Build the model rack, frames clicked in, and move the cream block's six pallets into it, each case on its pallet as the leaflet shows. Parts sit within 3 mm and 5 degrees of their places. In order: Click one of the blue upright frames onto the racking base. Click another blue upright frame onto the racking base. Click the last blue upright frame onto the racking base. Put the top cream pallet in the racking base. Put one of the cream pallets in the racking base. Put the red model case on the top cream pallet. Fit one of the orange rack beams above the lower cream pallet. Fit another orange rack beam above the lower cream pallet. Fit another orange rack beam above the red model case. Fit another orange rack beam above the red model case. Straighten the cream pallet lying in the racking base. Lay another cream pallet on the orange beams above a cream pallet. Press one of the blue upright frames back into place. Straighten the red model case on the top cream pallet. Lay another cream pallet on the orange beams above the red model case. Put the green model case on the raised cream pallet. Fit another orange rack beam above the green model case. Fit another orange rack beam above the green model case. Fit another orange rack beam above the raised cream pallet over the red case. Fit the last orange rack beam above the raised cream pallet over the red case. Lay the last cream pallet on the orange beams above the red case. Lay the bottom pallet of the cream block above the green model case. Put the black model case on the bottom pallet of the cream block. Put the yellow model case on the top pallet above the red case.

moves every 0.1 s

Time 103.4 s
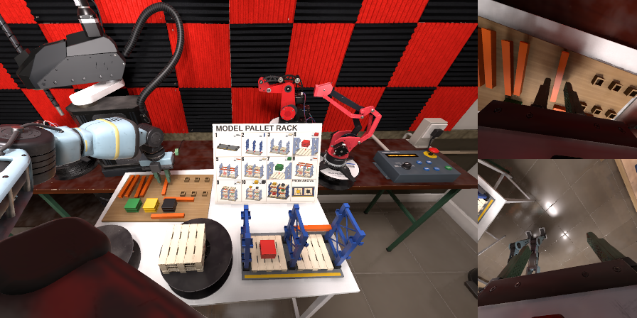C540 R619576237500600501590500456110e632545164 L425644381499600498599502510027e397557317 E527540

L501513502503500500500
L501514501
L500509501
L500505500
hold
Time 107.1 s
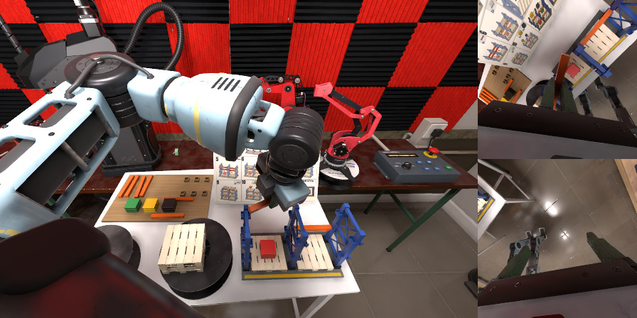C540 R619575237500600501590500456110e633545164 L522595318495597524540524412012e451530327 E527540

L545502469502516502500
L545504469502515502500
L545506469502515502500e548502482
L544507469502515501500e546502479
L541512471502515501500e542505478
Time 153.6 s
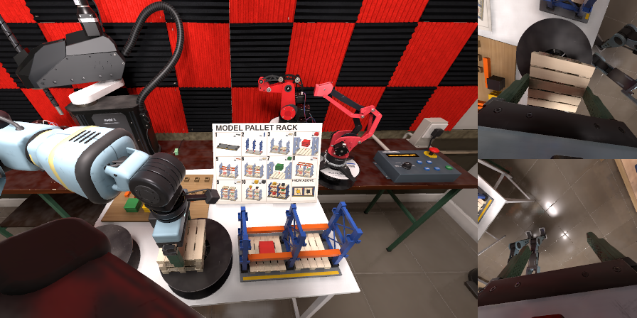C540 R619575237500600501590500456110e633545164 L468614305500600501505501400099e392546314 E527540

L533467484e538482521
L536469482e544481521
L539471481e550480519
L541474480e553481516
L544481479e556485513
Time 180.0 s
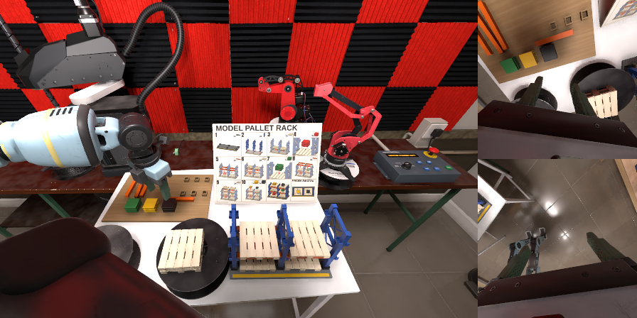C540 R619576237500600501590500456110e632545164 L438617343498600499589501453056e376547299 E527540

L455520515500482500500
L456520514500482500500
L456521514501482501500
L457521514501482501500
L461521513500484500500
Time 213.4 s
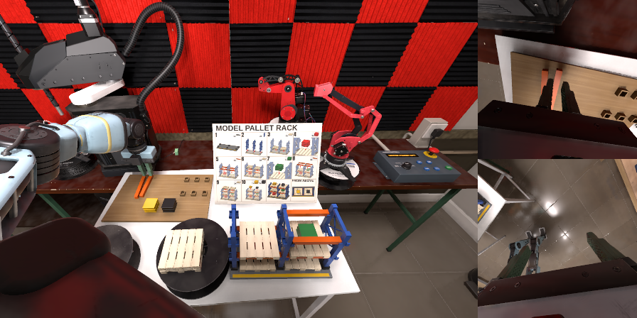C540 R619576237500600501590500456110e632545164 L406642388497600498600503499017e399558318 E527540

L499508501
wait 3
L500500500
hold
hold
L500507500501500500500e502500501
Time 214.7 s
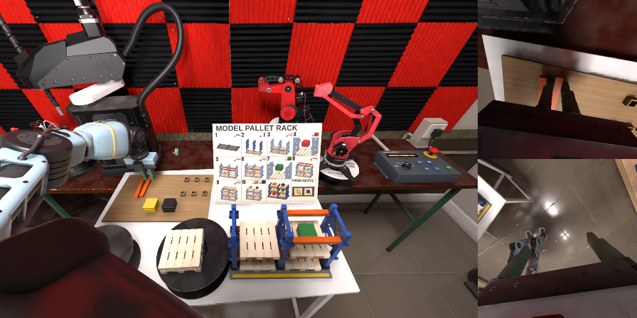C540 R619576237500600501590500456110e633545164 L406649389498600499600502499017e402562319 E527540

hold
L500500500500500500491
hold
hold
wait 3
L501489499
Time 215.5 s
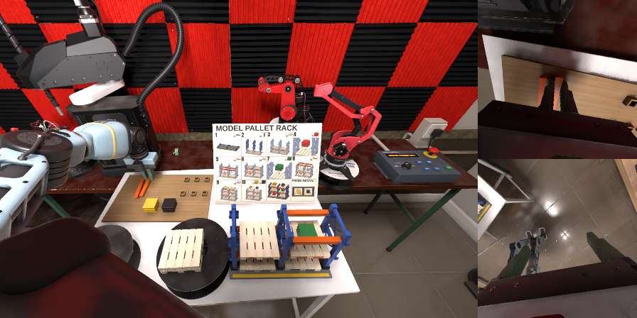C540 R619576237500600501590500456110e632545164 L406649389498600499600502499012e402562319 E527540

L504477498500501500500
L514471493500505499500
L527472487499510498500
L538476482498514498500e489482495
L545481479497517498500
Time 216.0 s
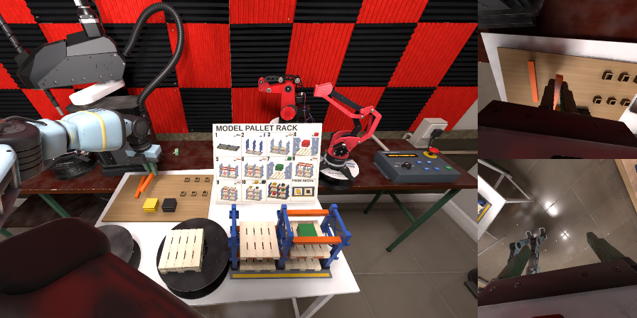C540 R619576237500600501590500456110e633545164 L417636384500600499599500486012e394552316 E527540

L547483477497518498500
L547484477497518497500
L547484477497518497500
L547484477497518497500e508491505
L548484477497518497500
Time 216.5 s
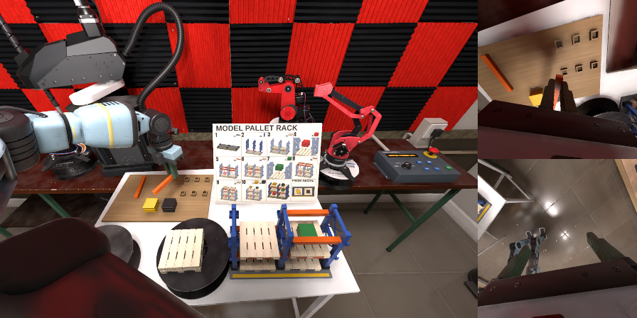C540 R619576237500600501590500456110e633545164 L442627372503600494588494453012e395548316 E527540

L547483477497518497500
L547484477498518497500
L547484477498517497500e519492510
L546484477497517498500
L547483477497518498500
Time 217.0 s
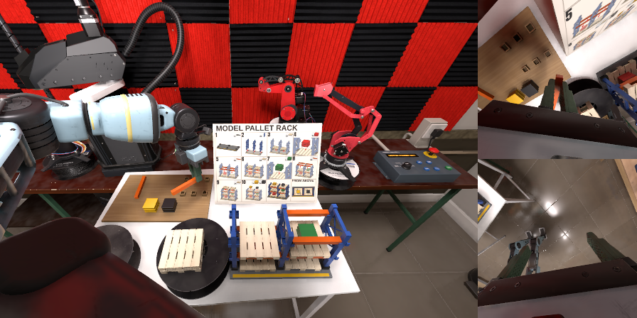C540 R619576237500600501590500456110e633545164 L468618359505599488568488427012e404544321 E527540

L547484477498518497500
L547484477498518497500e529492510
L545484477498518497500
L546483477498518497500
L546484477497517497500
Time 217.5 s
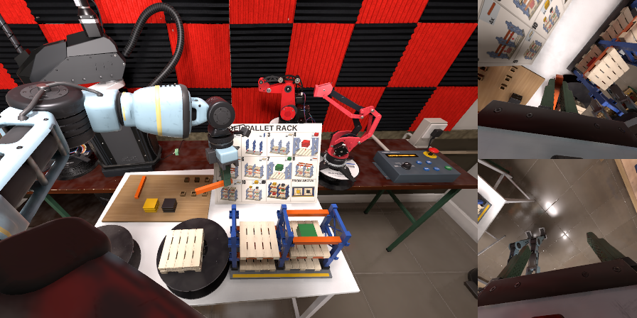C540 R619576237500600501590500456110e633545165 L493609347504598482539482409012e420541327 E527540

L546483477497517498500e538494506
L546484477498518498500e540493504
L546484477498518497500e540494502
L542490478498516497500e537497500
L535498480498513498500
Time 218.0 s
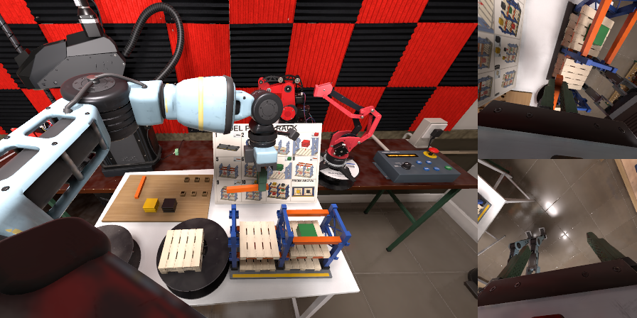C540 R619576237500600501590500456110e632545165 L518601335502597477507477403012e441539329 E527540

L521509485499508498500
L507519490
L500519494
L499514496
L499508498
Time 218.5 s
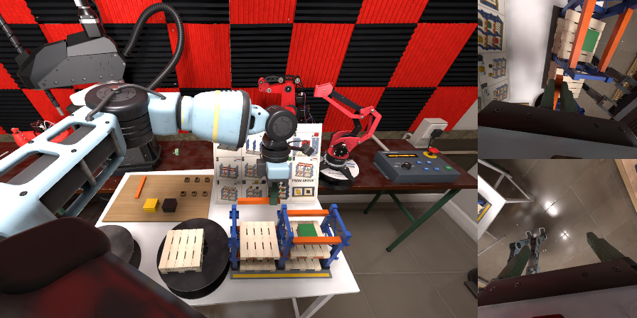C540 R619576237500600501590500456110e633545164 L523609329502597476499476403012e447543329 E527540

hold
L500500500
hold
hold
L500501491499500502500
L499501483
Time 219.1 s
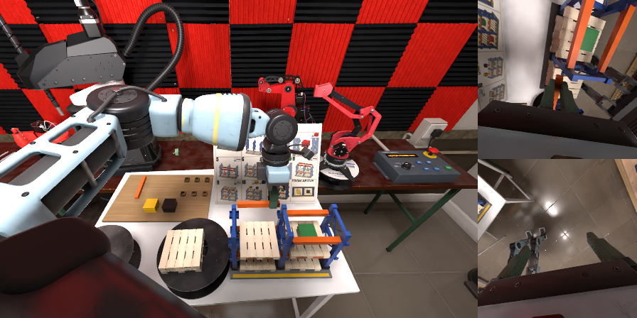C540 R619576237500600501590500456110e633545164 L523610326500597475500475403012e447544329 E527540

L499503483499499502500
L499504489498499501500
L500504495
L500503500
hold
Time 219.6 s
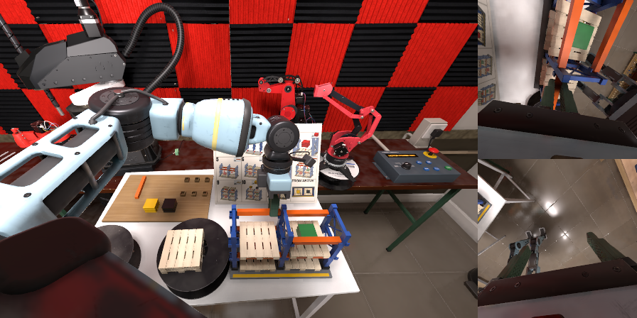C540 R619576237500600501590500456110e633545164 L523611322500596473501473404012e447545329 E527540

L500500502
L500500502502500500500e501495500
L500500501504500500500
L500500501506500500500
L500500501508500500500
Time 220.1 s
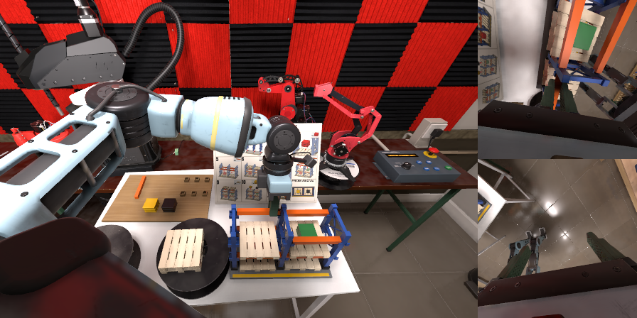C540 R619576237500600501590500456110e632545164 L523611323499598480501480402012e447543329 E527540

L500501501509500500500
L500502501508500501500
L500503500507500501500
L500504500506500500500
L500504500505500500500
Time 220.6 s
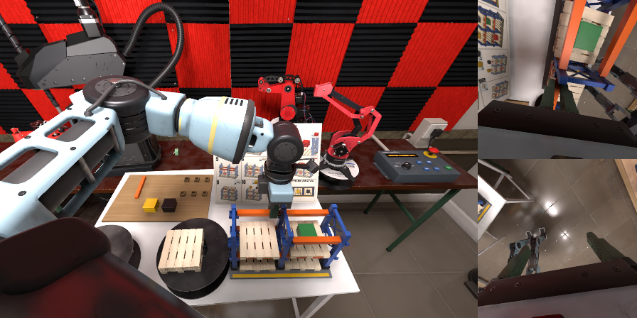C540 R619576237500600501590500456110e632545164 L523612323499600493501493400012e447540329 E527540

L500502500504500500512
L500501500
hold
hold
L500500499
hold
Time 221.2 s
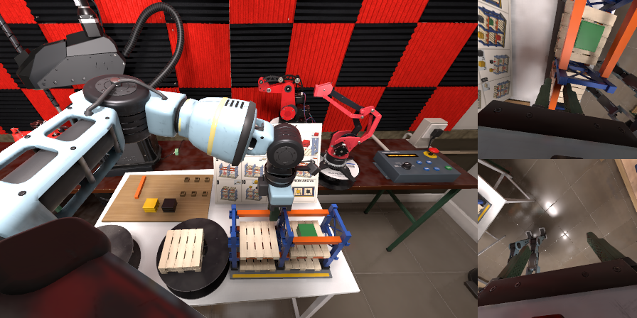C540 R619576237500600501590500456110e632545164 L523613323499600496501496400024e448539329 E527540

hold
hold
L500488500
L498477501500499500500
L490472507500496500500e487484499
L479475513500491501503e479485499
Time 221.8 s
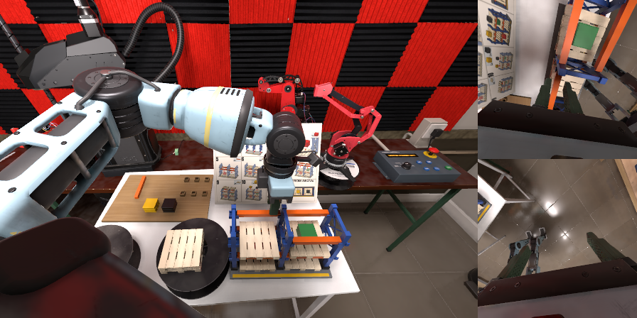C540 R619576237500600501590500456110e632545164 L521605324499600496503496400024e445535328 E527540

L467487521500486501500e468490499
L459501527500483500500
L455509529500482501500
L454510529500482501500
L454511527500481501500e461506494
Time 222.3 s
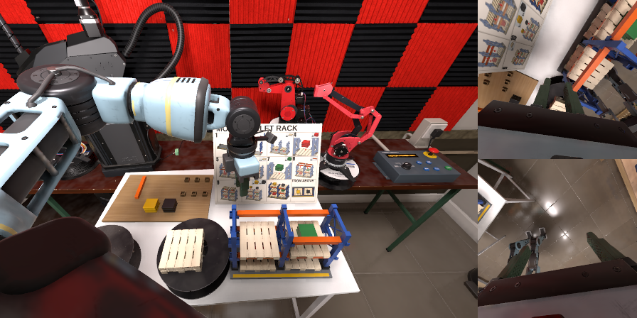C540 R619576237500600501590500456110e633545164 L500604337499600496533497406027e424536327 E527540

L453512525500481501500e463505492
L452513523501482501500e463508490
L452513523501482501500e464507488
L452516521500481501500e466509487
L452516520500481501500e468509486
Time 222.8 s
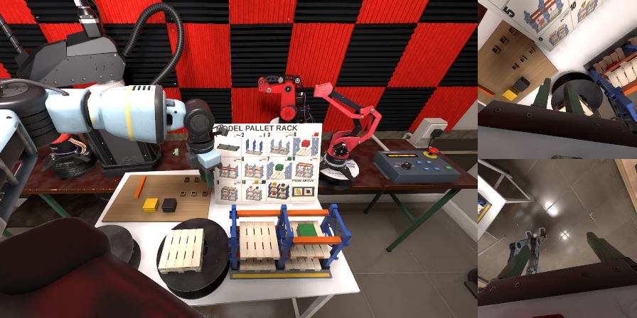C540 R619576237500600501590500456110e633545164 L473611350499600496564498424027e404539321 E527540

L451516519501482501500e470507485
L451515519501482501500
L451516519500481501500
L452516520500481501500
L452515519501482501500
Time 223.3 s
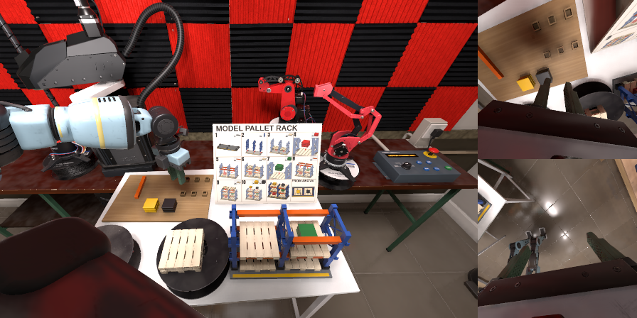C540 R619576237500600501590500456110e633545164 L447620360499600497587499451027e390544313 E527540

L452515518501482501500
L451516518501481501500e489504492
L451516519501481501500
L451515519501482501500
L452516518500482501500
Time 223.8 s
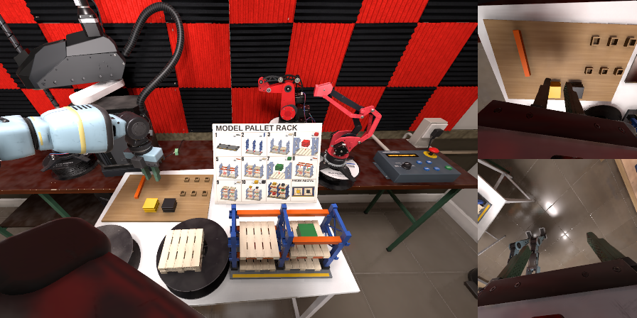C540 R619576237500600501590500456110e632545164 L420628370499600498599501484027e384547308 E527540

L454517517500482501500
L458519516501484501500
L470522512501489501500
L482523507501493501500
L492520504
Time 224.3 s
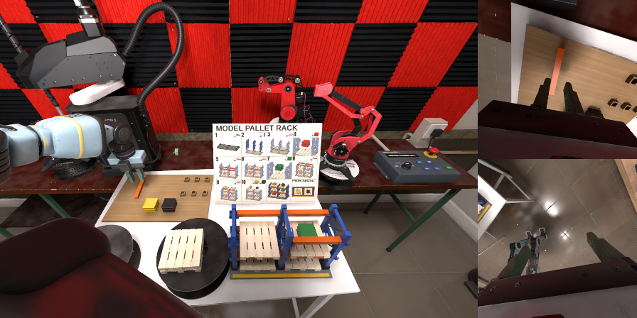C540 R619576237500600501590500456110e633545164 L401640377498600497600502509027e386552309 E527540

L497515502
L500508500
Le502497502
L500500500
hold
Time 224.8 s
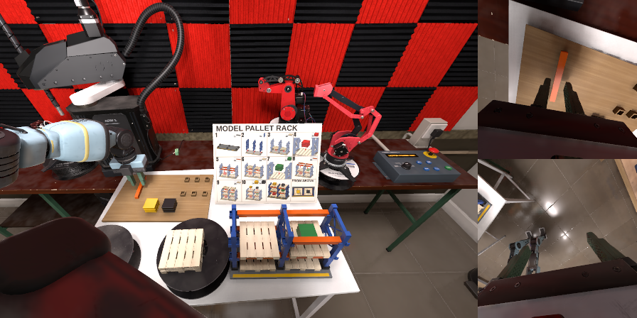C540 R619576237500600501590500456110e633545165 L400644378498600498600502509027e388553311 E527540

hold
hold
L499507501
L499513501501499500500
L499514501
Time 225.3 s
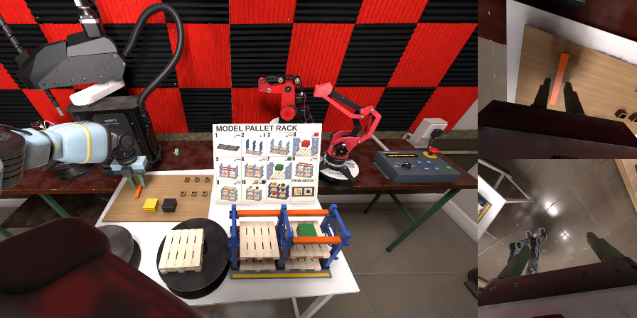C540 R619576237500600501590500456110e632545164 L400647378498600498599502510027e388555311 E527540

L500510501501500499500
hold
L500501500
hold
L500500500500500500481
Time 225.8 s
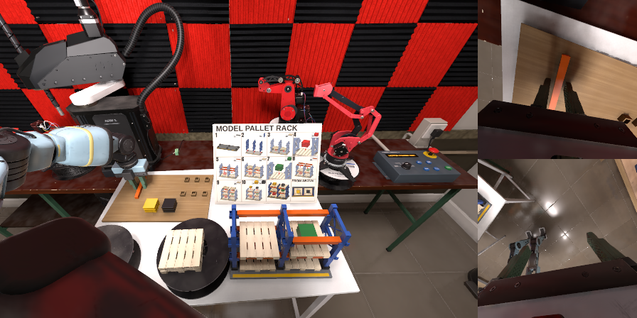C540 R619576237500600501590500456110e633545164 L400650378499600499600501510027e389556312 E527540

hold
hold
hold
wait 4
L501488499
L503476497500501500500
